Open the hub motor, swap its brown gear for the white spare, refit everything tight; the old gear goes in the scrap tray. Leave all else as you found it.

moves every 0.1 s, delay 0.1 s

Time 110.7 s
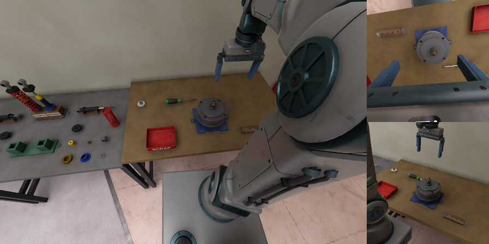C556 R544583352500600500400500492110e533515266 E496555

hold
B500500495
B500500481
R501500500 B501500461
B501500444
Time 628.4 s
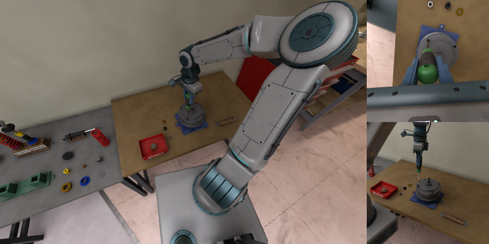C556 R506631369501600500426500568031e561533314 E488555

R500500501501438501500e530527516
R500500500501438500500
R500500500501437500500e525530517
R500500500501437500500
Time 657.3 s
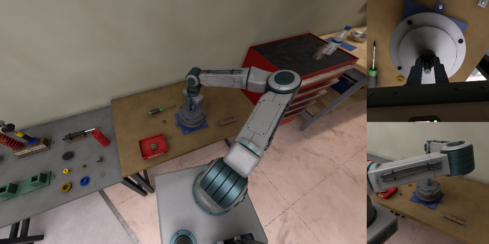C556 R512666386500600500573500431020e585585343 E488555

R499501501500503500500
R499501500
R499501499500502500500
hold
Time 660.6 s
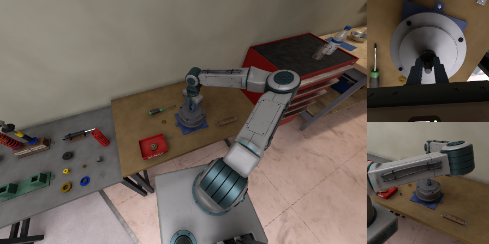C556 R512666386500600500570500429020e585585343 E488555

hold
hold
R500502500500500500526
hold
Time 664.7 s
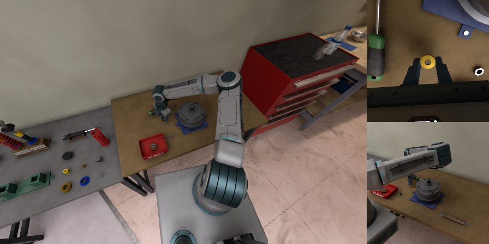C556 R468687383500600501571501429028e549599363 E488555

R531455501e531472485
R536457501e534474482
R541461501e536476479
R544466501e537479477
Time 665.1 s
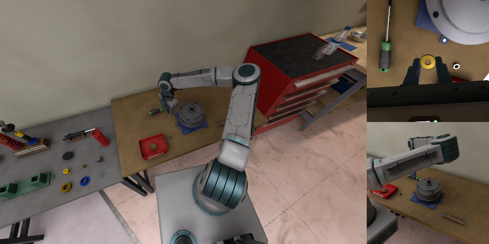C556 R480668384500600501571501429028e561587357 E488555

R545470501e537482475
R544475501e534486475
R540483501e529491478
R534490501
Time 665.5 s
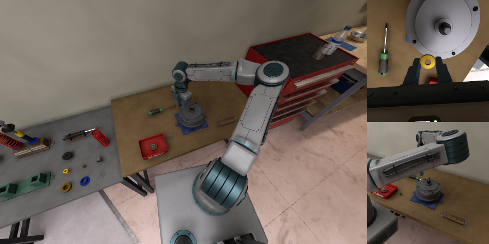C556 R498656384500600500571500429028e576579347 E488555

R524498500
R514504500
R506506501
R502504501
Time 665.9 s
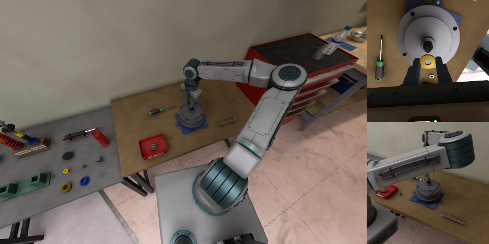C556 R509654384500600500571500429028e584578341 E488555

hold
hold
R505503504500492500500
R509507508500485500500
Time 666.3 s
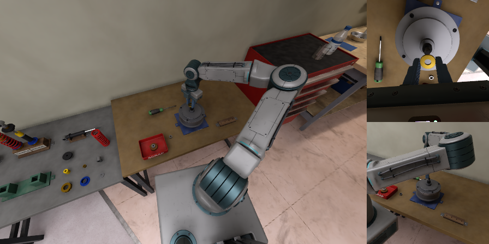C556 R510655384500600500571500429028e584578341 E488555

R508513507500488500500e505514502
R503515503500497500500
R500514500500507500500
R500509500500515500500
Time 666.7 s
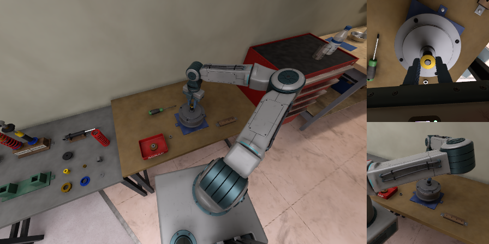C556 R512659387500600500580500440028e586583342 E488555

R500506500500519500500
R500504500500518500500e500500500
R500502500500512500500
hold
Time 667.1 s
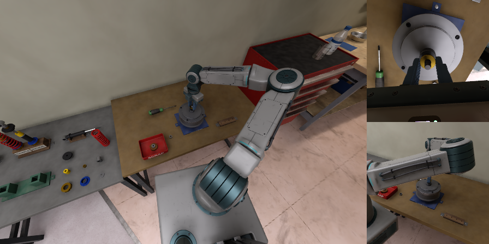C556 R512662387500600500564500423028e585583342 E488555

hold
R500500500500500500510
hold
hold
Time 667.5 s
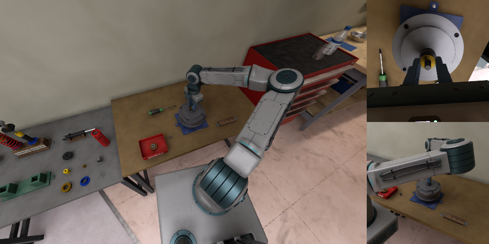C556 R512663387500600500560500420030e585583342 E488555

hold
R500499500
R500493500
R500485500
R498478498
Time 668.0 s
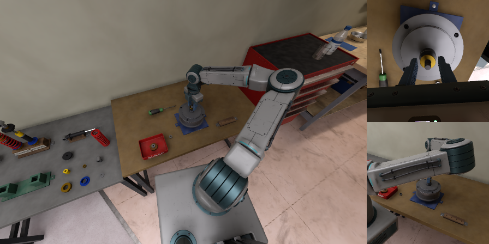C556 R512662387500600500560500420038e585582342 E488555

R495477495
R486485487e495491500
R477496478500499500500e491495504
R469509471e486500510
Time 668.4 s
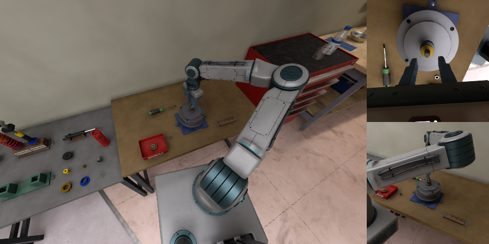C556 R510654384500600500560500420038e584577340 E488555

R466517467e481502514
R466524467e478506517
R468529468e477509518
R470533470499499500500e475513520
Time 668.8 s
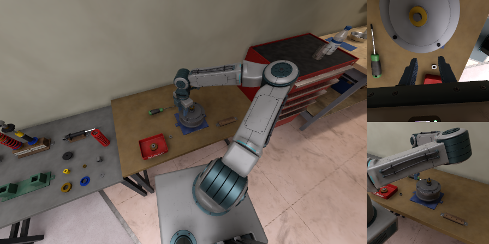C556 R497660372500600500561500421038e578578345 E488555

R472536472e473518521
R475539476e474521520
R478541478e473525519
R483541483e478525516
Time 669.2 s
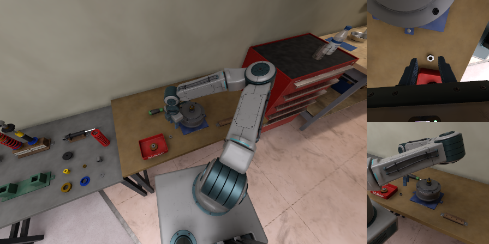C556 R485675360500600500561500421038e567584354 E488555

R488539488e481526513
R494533493500499500500e488523509
R498526497e493518506
R500518499e496513503
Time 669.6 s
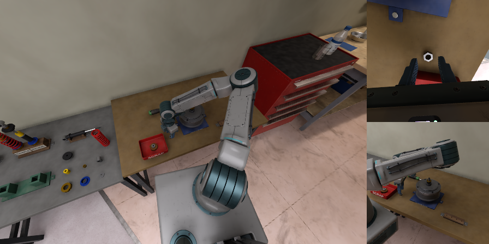C556 R480691355500600500562500421038e559595359 E488555

R500512500
R499506500
hold
hold
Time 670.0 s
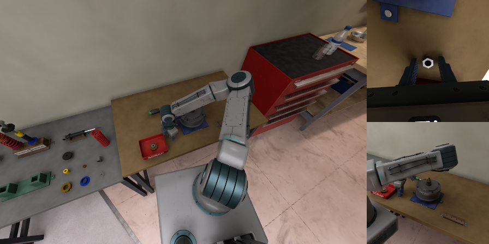C556 R479696355500600500562500422038e558598360 E488555

hold
R501500500500500500462
hold
hold
hold
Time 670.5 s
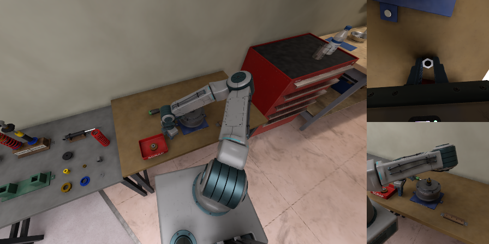C556 R480696355500600500562500422018e558598360 E488555

R500495500500499500500
R500487500500497500500
R503474503500492500500
R507462507500486500500e514473490
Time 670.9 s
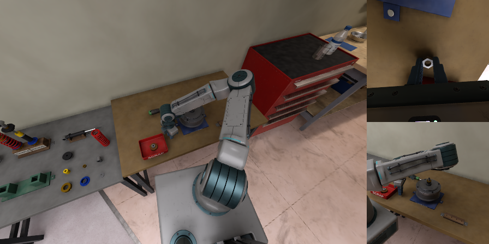C556 R480693355500600500565500424018e558597360 E488555

R513455512500481500500e521472486
R519453517500479501500e525474482
R524454522500478501500e529475479
R528458525501478500500e530481478
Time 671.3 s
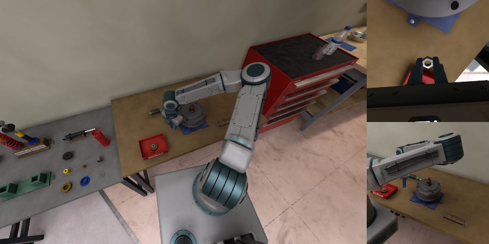C556 R486675360500600500583500444018e566585354 E488555

R531462528501478500500
R534466530500478500500
R535471531500478500500
R534477530500479500500e522501485
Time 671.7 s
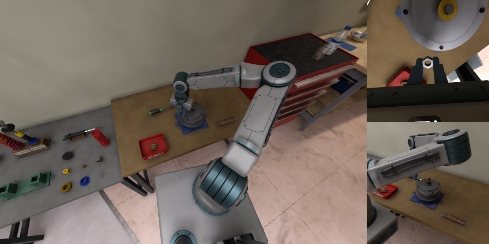C556 R499659372500600500596500472018e578578345 E488555

R530484527501482500500e518505489
R526490524501485500500e514506492
R519498518501489500500
R511504510500493500500
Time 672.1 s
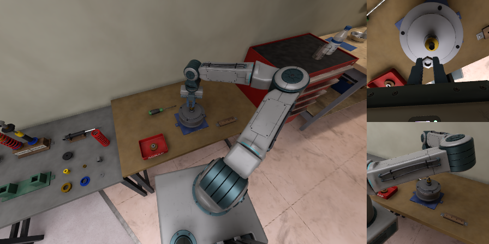C556 R511653382500600500600500496018e586580340 E488555

R505507504500496500500
hold
hold
hold
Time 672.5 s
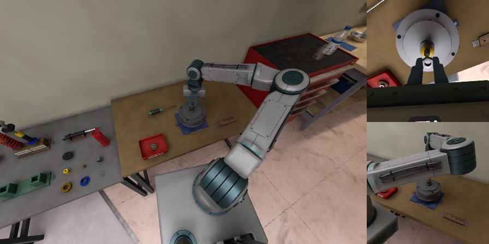C556 R513655384500600500600500501018e587582340 E488555

R500503505
R500508509
R499512507
R499513503500504499500
R500509500500524499500e498501502
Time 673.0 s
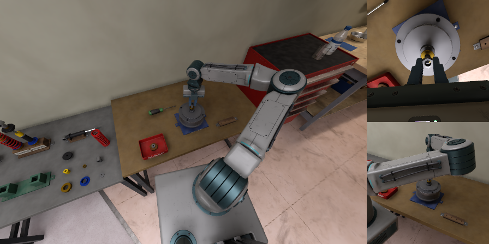C556 R512658386500600500600500501018e586583341 E488555

R500504500500546500500e498494499
R500501500500558500500e496488498
R500500500499561500500
R500500500499561500500e494485498
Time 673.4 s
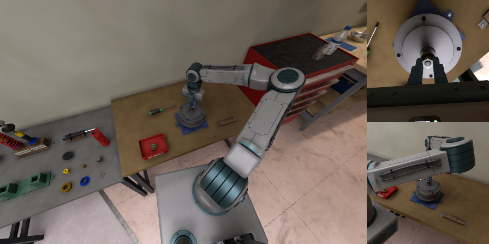C556 R512660387500600500586500450018e585581341 E488555

R500500500499561499500
R500500500499561499500e491484499
R500500500499561499500
R500500500499561500500e490483498
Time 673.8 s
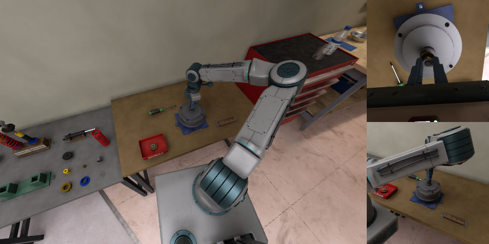C556 R512660387500600500517500401018e582574340 E488555

R500500500499561500500
R500500500499561500500e488483498
R500500500499560500500
R500500500499560500500e487483497
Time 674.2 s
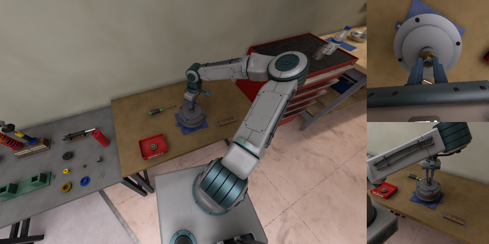C556 R512660387500600501435501424018e578566339 E488555

R500500500498561500500
R500500500498561500500e485483497
R500500500499561500500
R500500500499561500500e483483496
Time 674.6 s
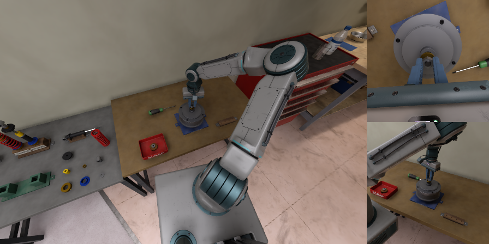C556 R512660387500600500400500500018e571558338 E488555

R500500499499560500500
R500500499499560500500e481484496
R500500499499561499500
R500500499499561499500e479485497
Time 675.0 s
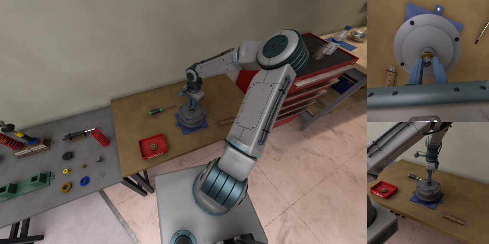C556 R512660387500600500435500576018e563551336 E488555

R500500499499560500500
R500500499499560500500e479487496
R500500499499557499500
R500500499499537499500
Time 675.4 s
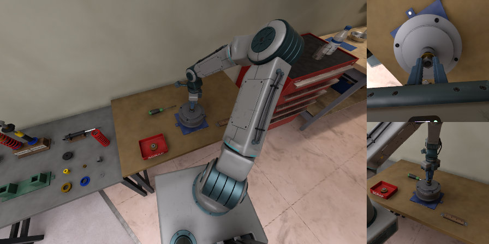C556 R512660386500600500516500599018e554545334 E488555

hold
R500500499500502500500
hold
hold
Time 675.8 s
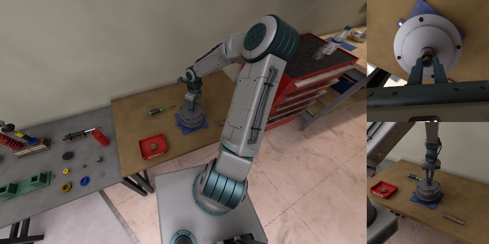C556 R512660386500600500547500588018e550543333 E488555

R500500499500500500514
hold
hold
hold
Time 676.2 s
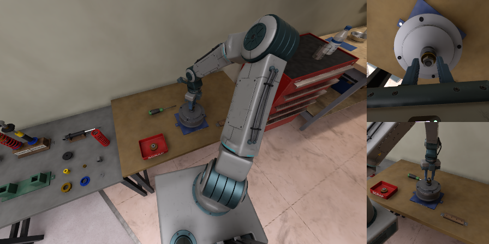C556 R512660386500600500548500588032e550542333 E488555

R500500501500495500500
R500499501500475500500
R500499501500454500500
R501499500500442500500e522512504
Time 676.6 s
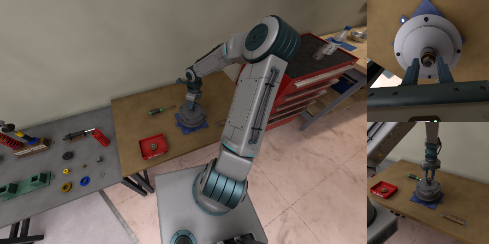C556 R512660386500600500526500596032e551543334 E488555

R500500500500439500500
R500500500500439500500e525516505
R500500500500439501500
R500500500500439501500e523518504
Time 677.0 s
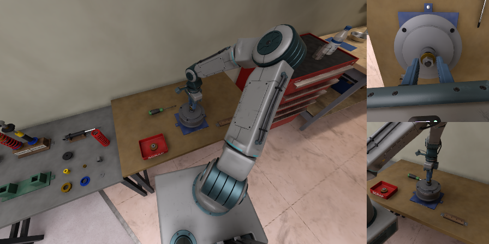C556 R512660386501600500444500583032e560549335 E488555

R500500500501439500500
R500500500501439500500e520519504
R500500500500439500500
R500501500500440501500e519521505
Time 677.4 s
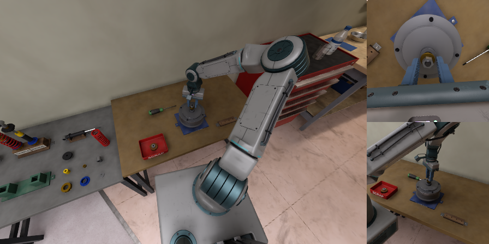C556 R512660387500600500400500510032e569555337 E488555

R500500500501440501500
R500500500501439500500e516520503
R500500500501439500500
R500501500500439500500e513521504
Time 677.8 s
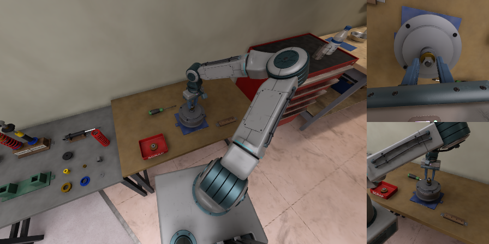C556 R512660387500600500428500430032e576563339 E488555

R500500500500439500500
R500500500501439500500e511520504
R500500501501439500500
R500500500501439501500e509519503
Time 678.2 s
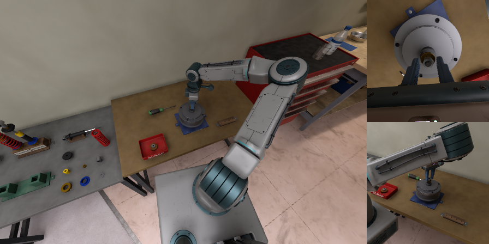C556 R512660387500600500507500400032e581572340 E488555

R500500500501439501500
R500501500501439500500e507517502
R500500500501439500500
R500500500500439500500e506518503
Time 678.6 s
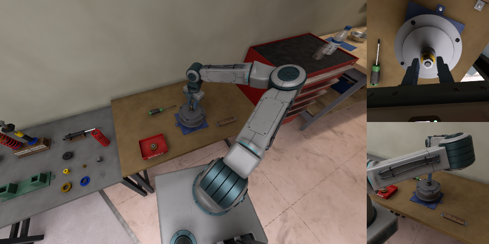C556 R512660387500600500581500442032e584579341 E488555

R500500500500443500500
R500501500500463500500
hold
hold
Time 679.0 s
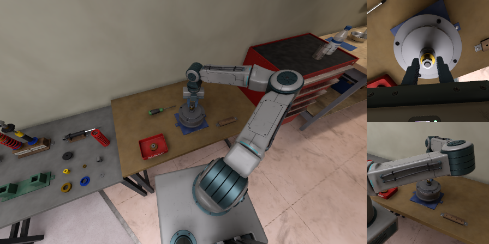C556 R512660387500600500600500503032e586584342 E488555

hold
R500500500500500500468
hold
hold
hold
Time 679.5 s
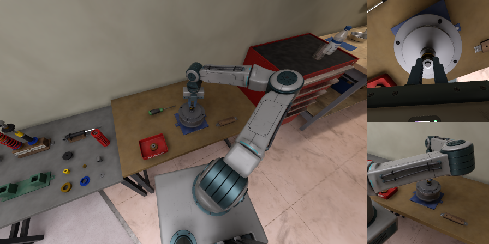C556 R512660387501600500600499503018e586584342 E488555

R501500500500504500500
R501500500500525500500e499496499
R501500500500548500500
R500500500500560500500e495486498
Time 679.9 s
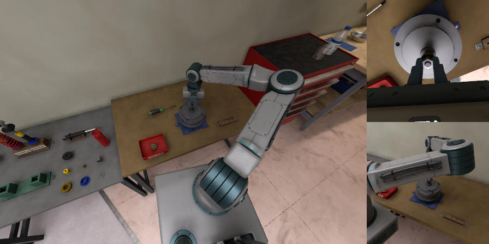C556 R512660387500600500599500490018e586583342 E488555

R500500500499563499500e495486498
R500500500499563499500
R500500500499563499500e492483498
R500500500499563499500
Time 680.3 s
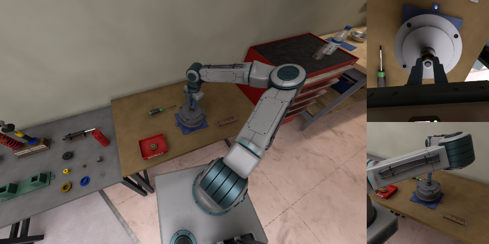C556 R512660387500600500556500417018e583577341 E488555

R500500500499563499500e491482498
R500500500499563499500
R500500500499562500500e489482497
R500500500499562500500e488482497
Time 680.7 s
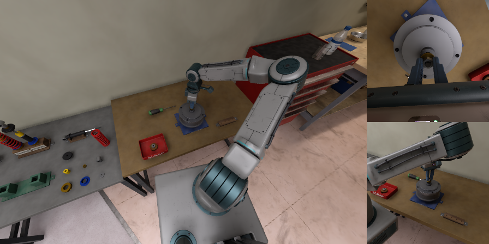C556 R512660387500600500470500405018e579570340 E488555

R500500500499563500500e487482497
R500500500499563500500
R500500500499563500500e484482497
R500500500499563500500
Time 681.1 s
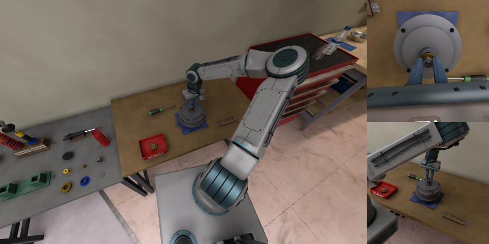C556 R512660387500600501407500464018e574561338 E488555

R500500500499563500500e482483497
R500500500499563500500
R500500500499563500500e480483496
R501500500499563500500
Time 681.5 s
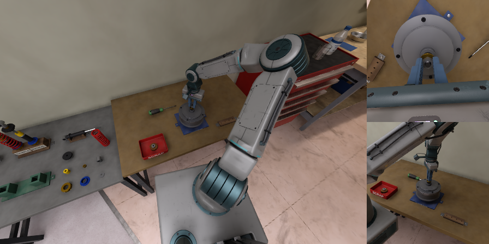C556 R512660386500600501414500551018e566553337 E488555

R501500500499563500500e479484496
R501500500499562500500
R501500500499562500500e477486496
R501500500499563499500
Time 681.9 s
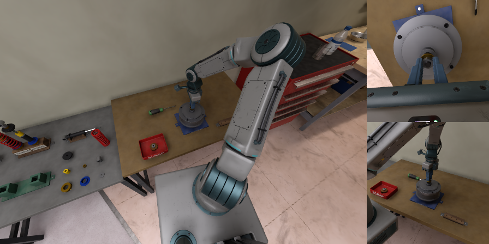C556 R512660387500600500486500599018e557547335 E488555

R501500499499559499500e466484495
R501500499499538499500
hold
hold
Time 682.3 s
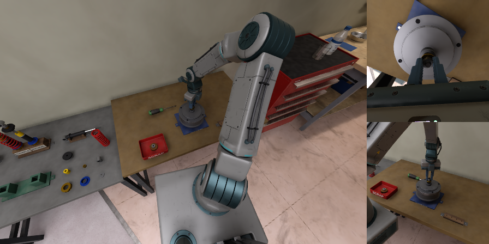C556 R512660387500600500558500581018e546541333 E488555

hold
R501499499500500500514
hold
hold
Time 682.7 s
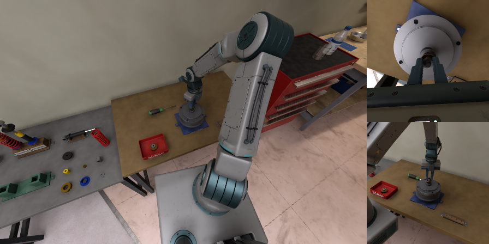C556 R512660386500600501560500580030e546541333 E488555

hold
R499501501500487499500e494500500
R500501501500464500500
R499500500500446500500
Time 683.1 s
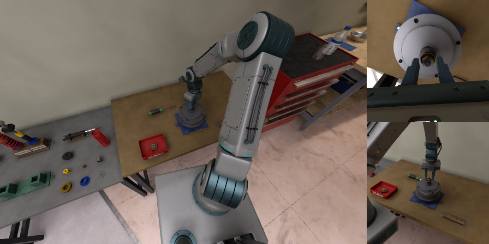C556 R512660386500600500555500583032e545541333 E488555

R501500500500440500500
R500500499500439500500
R500500500500439500500e525512505
R500500500500439500500
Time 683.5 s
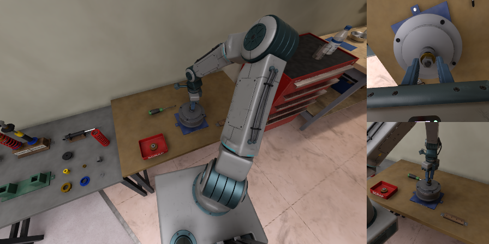C556 R512660386500600500478500597032e551543334 E488555

R501500501500439501500e525515505
R500500500500439501500
R500500500501439500500e523517504
R500500500501439500500
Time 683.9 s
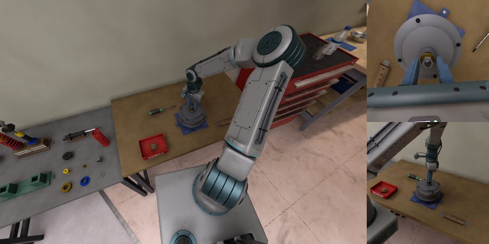C556 R512660387500600500411500545032e561550336 E488555

R500500500500439500500e521519504
R500500500500439500500
R500500500500439501500e519520504
R500500500501439501500
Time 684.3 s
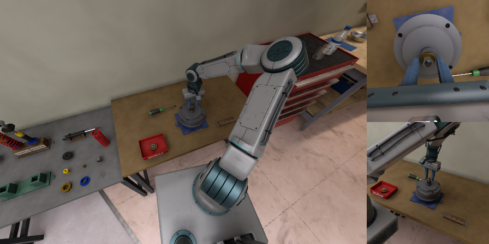C556 R512660387500600500408500460032e570557338 E488555

R500500500501440500500e517520504
R500500500501440500500
R500501500500439500500e514521504
R500501500500439500500
